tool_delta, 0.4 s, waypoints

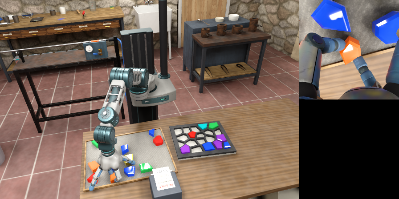R -217 896 718, 0 100 0, 61 0 -79, 28, tips 0 -22 156, 113 0 147, 0 24 157, -113 0 147. Base. Camera 1729, -3 55 83, 100 5 0

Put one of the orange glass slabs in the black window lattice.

R518502468500500501485t500518491i490500506m500468481r510500506 B500500500
